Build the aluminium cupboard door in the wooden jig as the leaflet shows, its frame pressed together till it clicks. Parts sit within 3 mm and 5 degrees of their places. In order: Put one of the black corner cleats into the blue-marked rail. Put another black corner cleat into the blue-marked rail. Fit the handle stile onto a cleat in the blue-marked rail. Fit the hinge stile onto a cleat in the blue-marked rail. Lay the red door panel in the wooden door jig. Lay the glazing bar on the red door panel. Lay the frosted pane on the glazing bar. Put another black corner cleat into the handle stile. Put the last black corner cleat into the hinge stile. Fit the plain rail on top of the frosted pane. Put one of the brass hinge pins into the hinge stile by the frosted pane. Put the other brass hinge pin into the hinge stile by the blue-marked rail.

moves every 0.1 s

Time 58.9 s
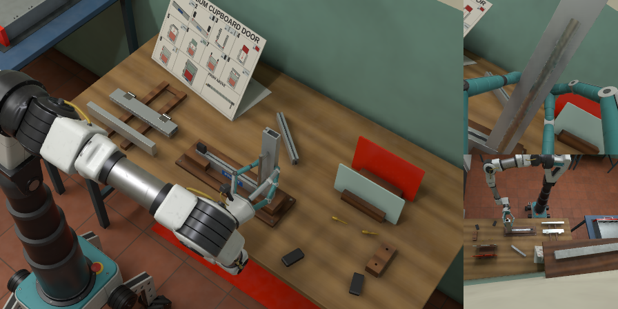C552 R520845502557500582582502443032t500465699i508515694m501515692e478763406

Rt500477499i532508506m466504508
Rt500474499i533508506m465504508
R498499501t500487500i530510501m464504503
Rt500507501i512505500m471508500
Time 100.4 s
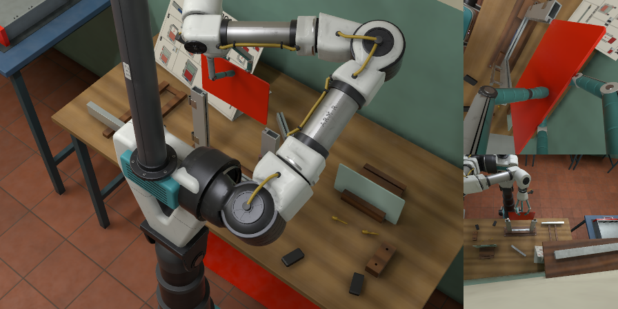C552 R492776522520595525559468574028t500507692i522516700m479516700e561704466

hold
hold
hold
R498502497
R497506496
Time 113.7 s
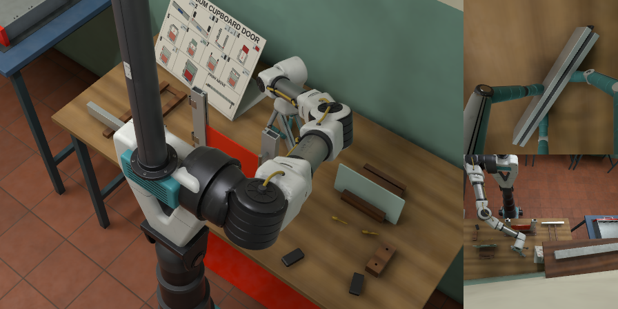C552 R535886563500600501598500521046t500500695i535526700m465526699e549775480

R501480500
R502473500
R501464499e514478499
R499451496500497499500e521468496
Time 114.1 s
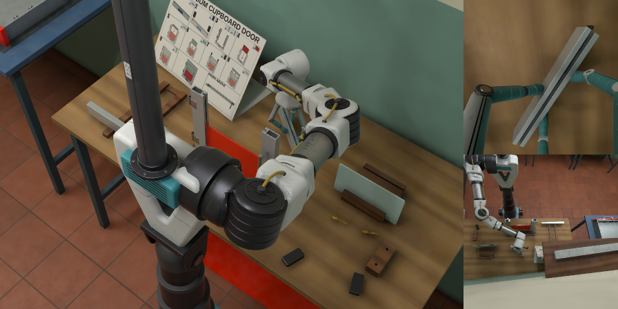C552 R536878563500600501598500521046t500500695i535526700m465526699e553771479

R495439491501493499500e528460493
R487432483501489499500e531456489
R481430477501488499500e530456487
R474432471501487498500e526457487
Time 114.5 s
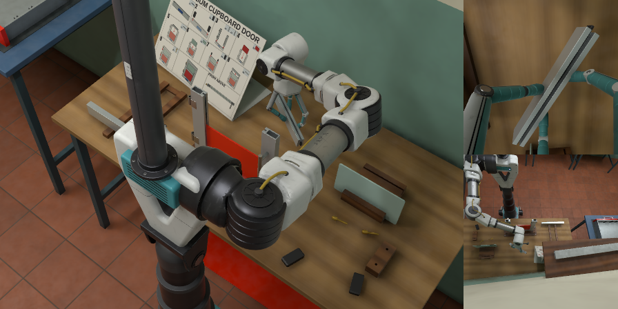C552 R532858559501600503595498531046t500500695i535525700m465526699e562758476

R470434468501487498500e523459486
R467436466501487498500e518460488
R465438465501487498500e514461489
R464440464500488498500
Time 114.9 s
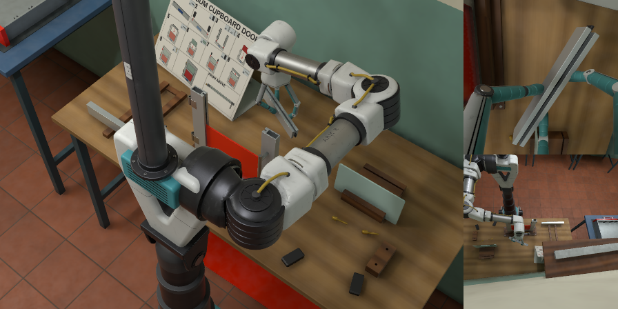C552 R522839549503600505590495544046t500500695i535525700m465526699e569745471

R463440464500488498500
R462441463500487498500
R461442463500487498500e502463493
R461443462501487498500
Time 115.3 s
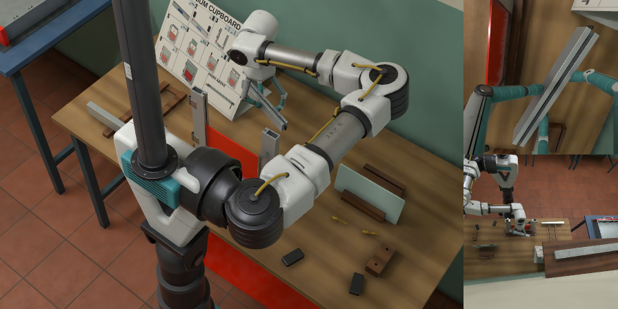C552 R511821539505600507583493555046t500500695i535525700m465526699e570734469

R461444461500486498500
R459446459500485498500
R459451459500484497500
R461465462501484497500
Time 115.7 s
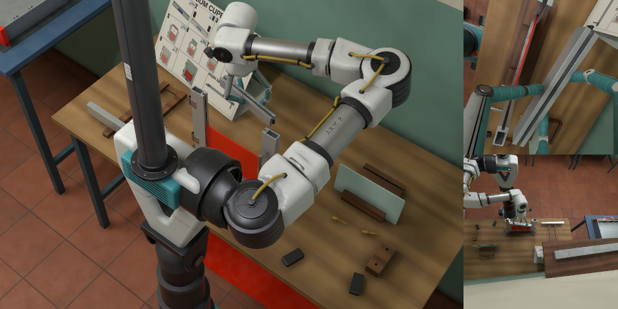C552 R499805527506599509573490568046t500500695i535525700m465526699e569723468

R466481467501485497500
R476498477500488497500
R486507486500491498500
R493509494
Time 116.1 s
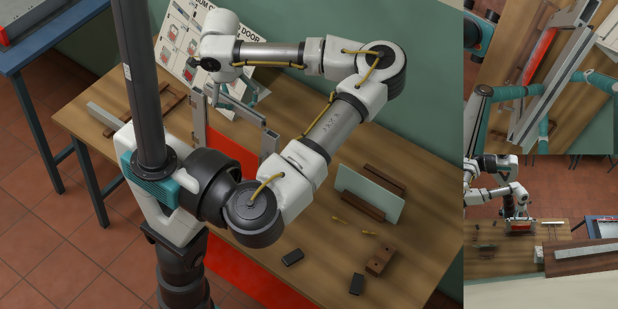C552 R492803520508599510564487576046t500500695i535525700m465526699e566720469

hold
hold
hold
hold
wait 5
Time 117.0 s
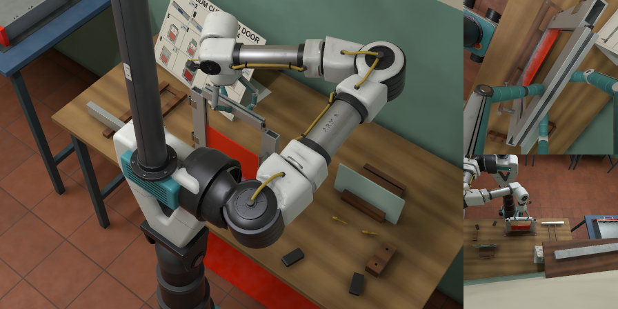C552 R491805520508599510562487577046t500500695i535525700m465526699e566721470

R500503502e500500500
R500506503500500501500
R500506503
R500504501
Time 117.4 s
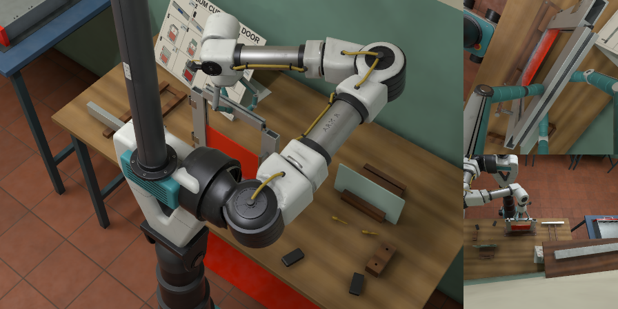C552 R492806521507599510562488577046t500500695i535525700m465526699e566721470

R499502500
hold
hold
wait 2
R499500499
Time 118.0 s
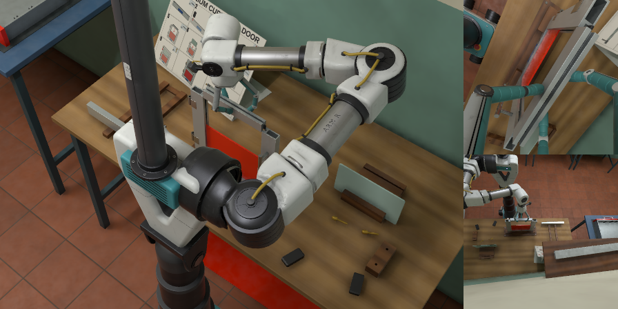C552 R492807521506599510562488577046t500500695i535525700m465526699e566722469

R499501499
R499502499
R499503500
R499504500
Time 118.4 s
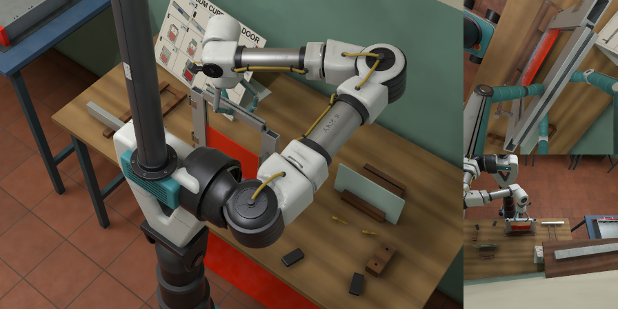C552 R492808520506599510562488577046t500500695i535525700m465526699e567722469

R498505500
R498505500
hold
hold
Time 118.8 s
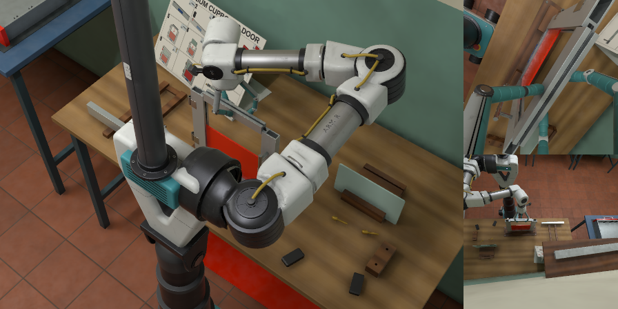C552 R492809521506599510562488577046t500500695i535525700m465526699e567723470

hold
hold
R499509499
R499521499500499500500
R499536499
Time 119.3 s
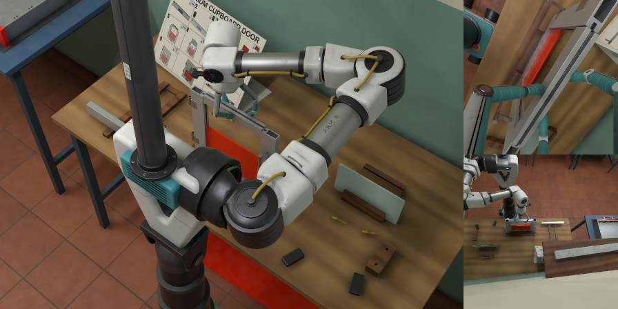C552 R492813520506599510562488577046t500500695i535525700m465526699e567725470

R498547500
R498554500e499533507
R498556500e498533507
R498548500
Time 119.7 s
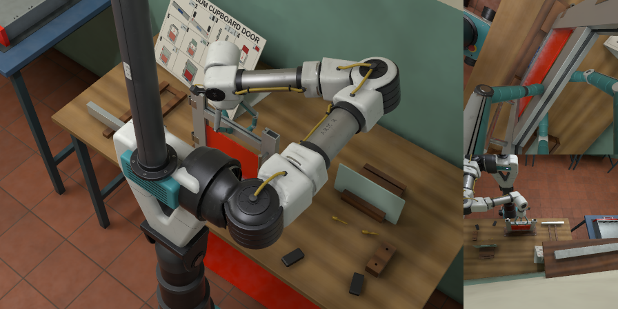C552 R492827521506599510562488578046t500500695i535525700m465526699e566734472

R499537499
R499524499
R499516499
R499511500
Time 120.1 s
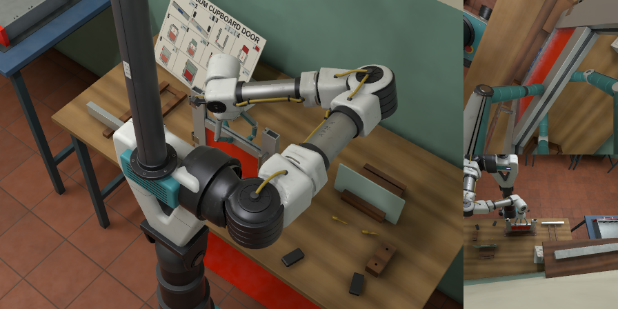C552 R492837520506599510562488578046t500500695i535525700m465526699e566740473

R498509500
R498507500
R498505500
hold
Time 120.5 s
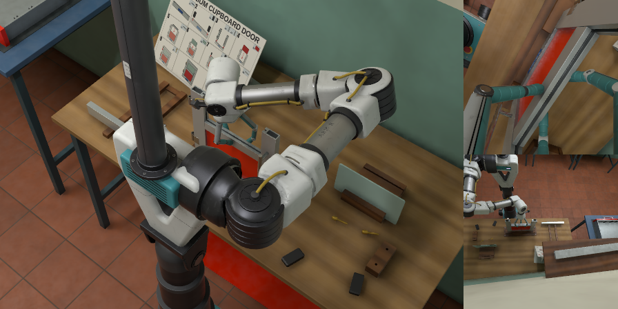C552 R492840521506599510562488578046t500500695i535525700m465526699e566742474

hold
hold
Rt500477504i520511500m480511500
Ri529517498m471517498
Rt500475505i529518498m471518498
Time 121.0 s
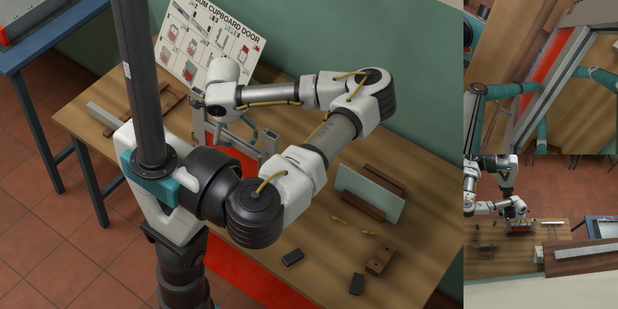C552 R492840521506599510562488578079t500484698i552533700m448533700e566742474

Rt500476502i512508498m488508498
Rt500488501i496495501m504495501
Rt500498500i491491502m509491502
Rt500506499i492492501m508492501
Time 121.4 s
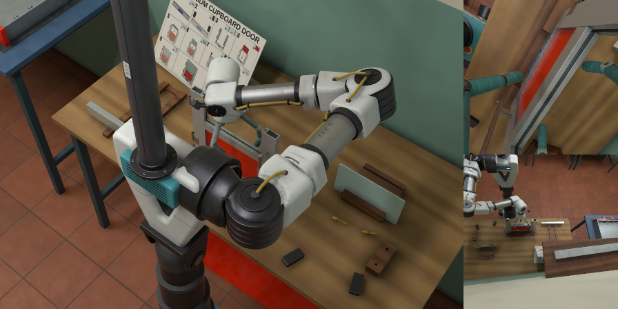C552 R492840521506599510562488578102t500465700i559536699m441536699e566742474

hold
Rt500503500i498498500m502498500
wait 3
Rm500499500
hold
Rt500496500i498498500m503498500
